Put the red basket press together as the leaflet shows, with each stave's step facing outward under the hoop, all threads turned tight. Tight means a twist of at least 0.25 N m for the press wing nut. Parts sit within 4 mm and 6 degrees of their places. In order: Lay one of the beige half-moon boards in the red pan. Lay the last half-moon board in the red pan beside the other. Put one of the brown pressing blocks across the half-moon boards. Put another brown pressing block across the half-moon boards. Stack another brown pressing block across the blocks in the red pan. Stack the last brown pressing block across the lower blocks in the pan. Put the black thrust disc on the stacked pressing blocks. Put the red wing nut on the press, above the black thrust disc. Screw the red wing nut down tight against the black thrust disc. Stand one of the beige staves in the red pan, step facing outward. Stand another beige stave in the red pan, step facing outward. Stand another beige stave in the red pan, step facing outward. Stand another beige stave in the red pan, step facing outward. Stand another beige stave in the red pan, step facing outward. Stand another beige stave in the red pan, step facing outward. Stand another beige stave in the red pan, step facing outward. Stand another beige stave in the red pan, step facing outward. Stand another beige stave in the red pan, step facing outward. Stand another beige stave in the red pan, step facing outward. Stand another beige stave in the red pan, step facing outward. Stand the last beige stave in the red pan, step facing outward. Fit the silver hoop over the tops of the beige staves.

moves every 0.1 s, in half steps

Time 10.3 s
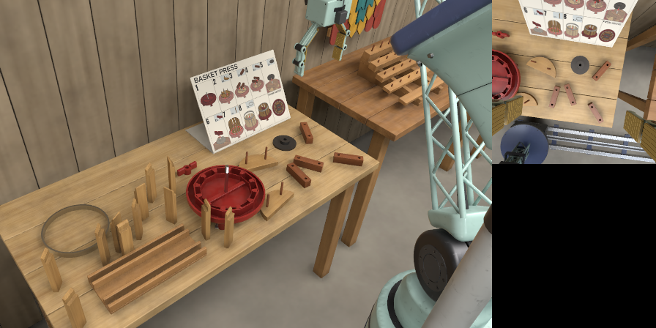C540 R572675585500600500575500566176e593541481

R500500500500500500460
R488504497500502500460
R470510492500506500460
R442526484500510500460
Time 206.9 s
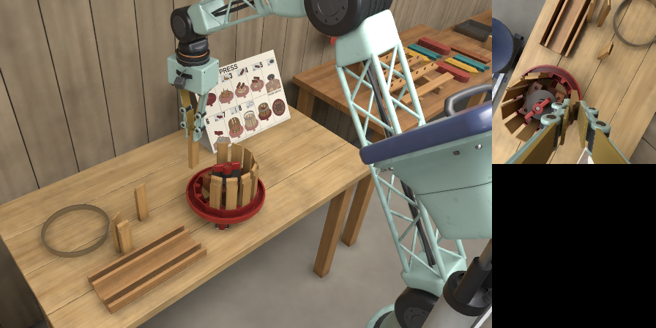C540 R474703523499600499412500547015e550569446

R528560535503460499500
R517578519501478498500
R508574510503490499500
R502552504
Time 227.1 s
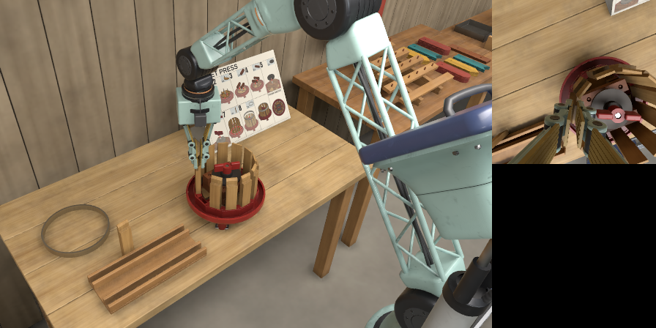C540 R478725516500600500598500519010e546572448

hold
hold
hold
hold
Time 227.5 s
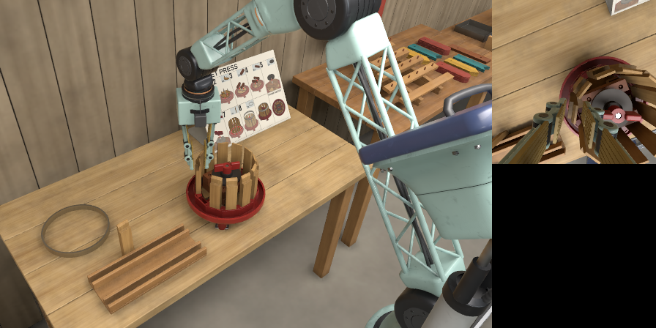C540 R478725516500600500598500519032e546572448

R500490500
R500474500
R498456496500496500500
R493446491500490500500
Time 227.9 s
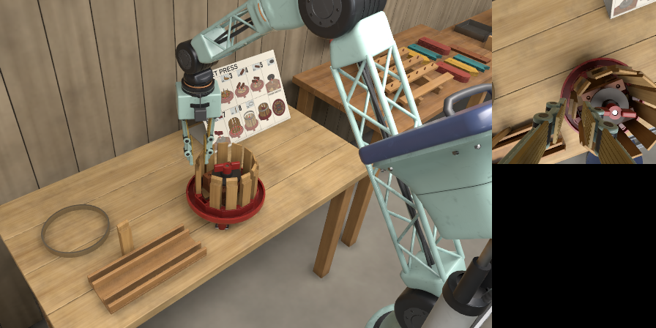C540 R477719516500600500598500521032e548570447

R483452478500476500500
R469470463500458500500
R450490443499438497500
R436506427499420497500
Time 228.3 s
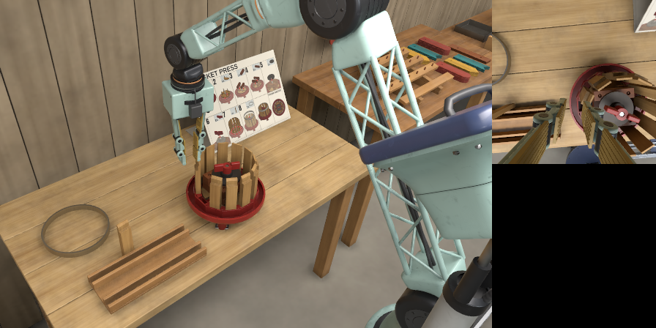C540 R470713507500600500585500553032e547567441

R426514417500408500500
R427516412499402502500
R425518411497402501500
R424520413497402501500
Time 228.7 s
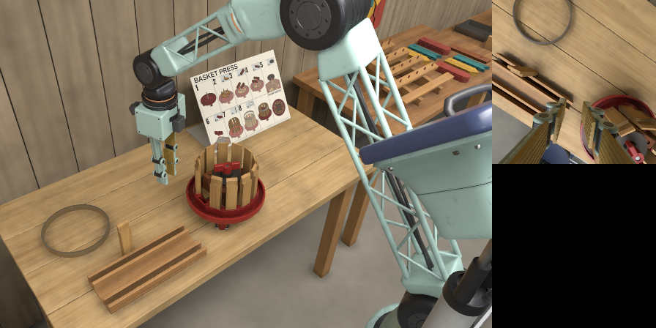C540 R454717489501600501531499595032e538569433

R424520413497402501500
R427518412499402502500
R427518415498406503500
R430518419496410502500
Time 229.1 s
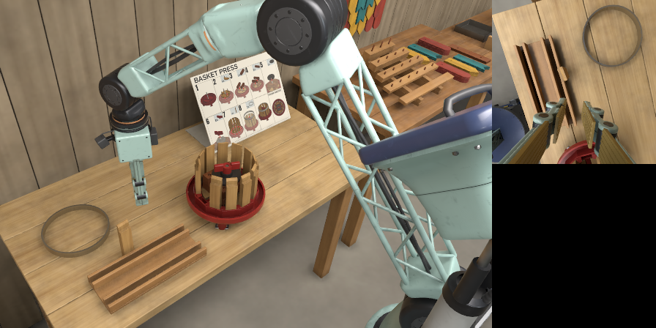C540 R439720471501600501463499593032e528572426

R440518432496422502500
R452522444496438502500
R468524460498458503500
R480524479498476503500
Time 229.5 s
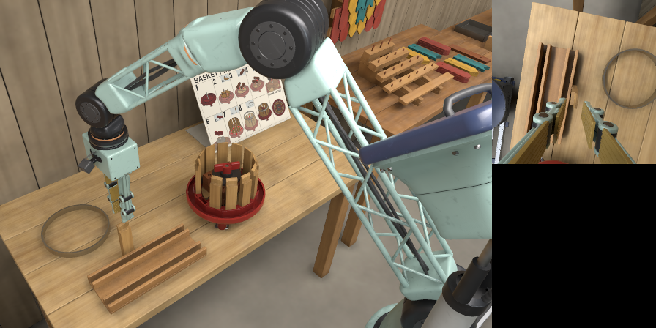C540 R430725460501600501429500570032e521576421

R492518490499488502500
R498510499
hold
hold
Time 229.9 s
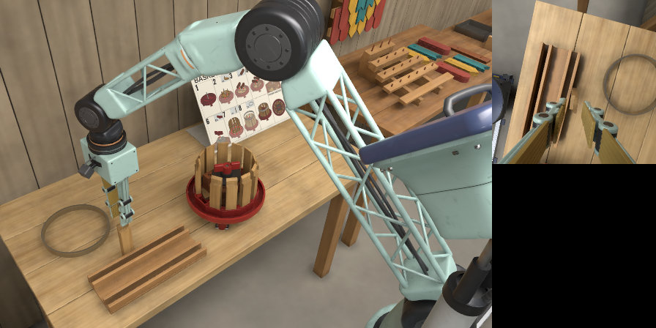C540 R429727459500600500427500568032e519577421

hold
R502518501
R502540504500502500500
R501564503
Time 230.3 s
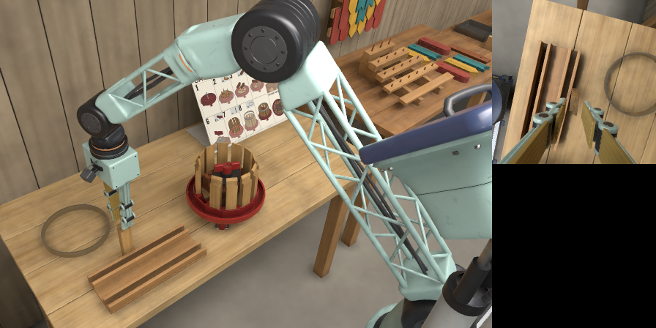C540 R430732460500600500427500568032e518578422

R502570501
R500560500
R500540500
R500518500
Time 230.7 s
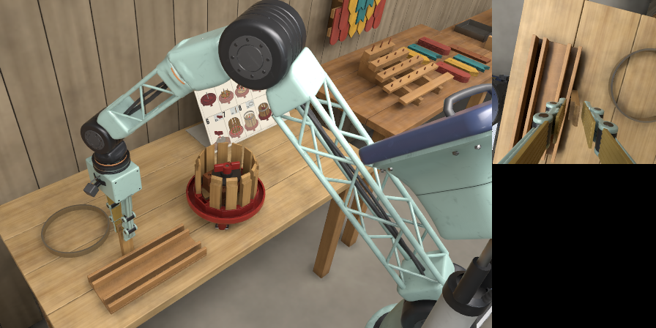C540 R430743460501600500427500569032e513583424

hold
hold
R501498498499502502468
hold
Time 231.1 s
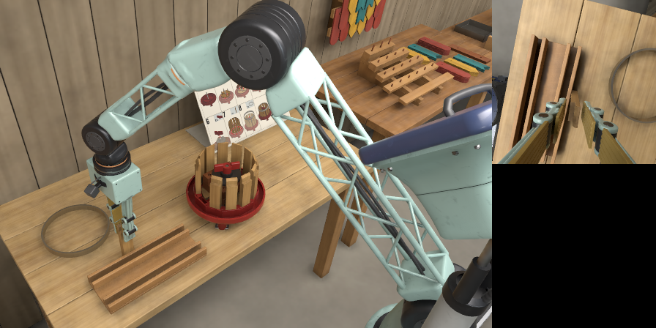C540 R430744460500600500428500569029e513583424

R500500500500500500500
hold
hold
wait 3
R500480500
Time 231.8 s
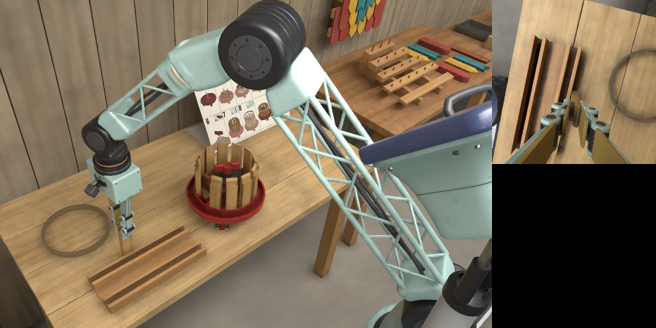C540 R430743460500600500428500569015e513583424

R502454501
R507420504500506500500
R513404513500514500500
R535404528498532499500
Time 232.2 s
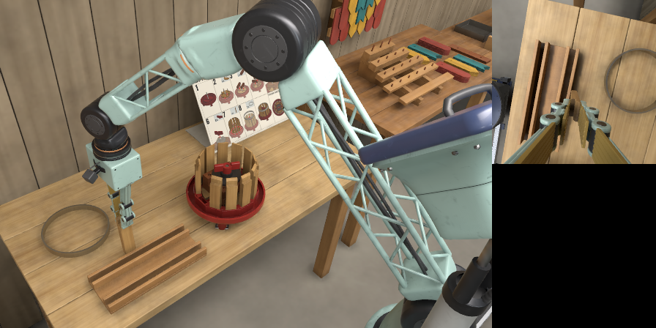C540 R431730461499600501431499572016e520577422

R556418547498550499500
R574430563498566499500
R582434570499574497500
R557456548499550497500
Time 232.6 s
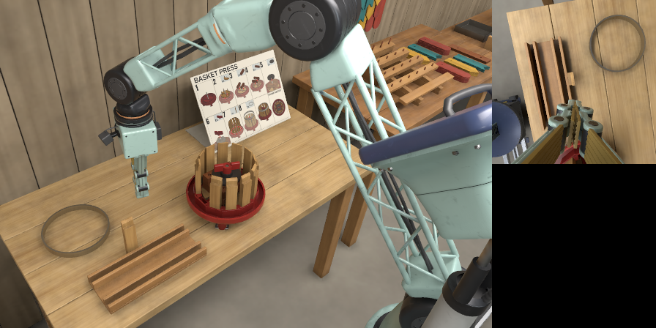C540 R445714472499600500467499595000e534568424

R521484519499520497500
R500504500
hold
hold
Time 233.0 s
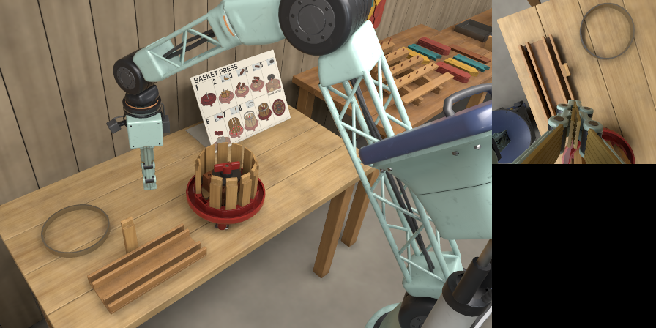C540 R448711475499600500476500597000e536567425

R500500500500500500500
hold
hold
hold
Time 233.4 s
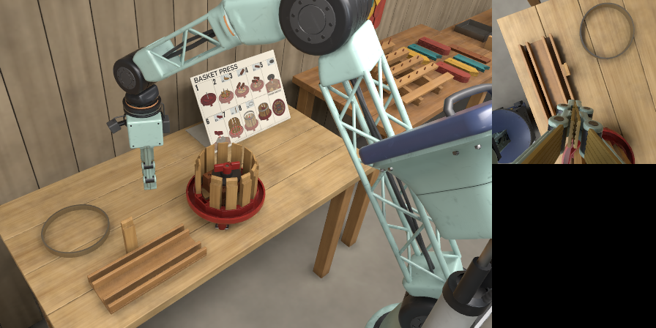C540 R448711475499600500476500597000e537567425

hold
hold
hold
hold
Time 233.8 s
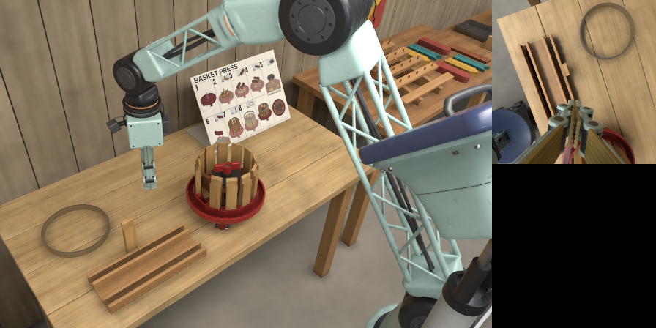C540 R448711475499600500476500597000e537567425

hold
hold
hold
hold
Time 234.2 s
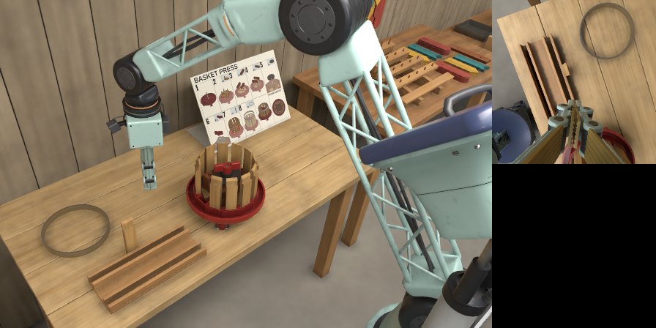C540 R448711475499600500476500597000e537567425

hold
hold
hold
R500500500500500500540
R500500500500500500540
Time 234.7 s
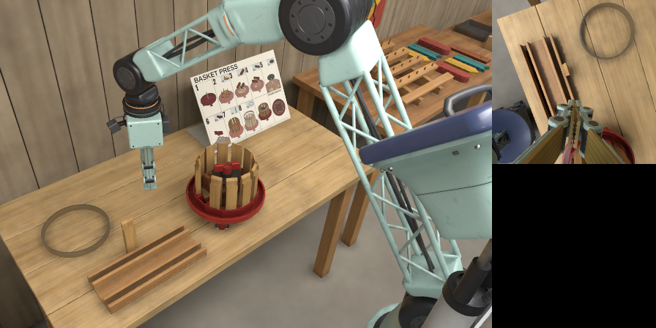C540 R448711475499600500476500597000e537567425

R500500500500500500540
R500500500500500500540
R500500500500500500540
R500500500500500500540
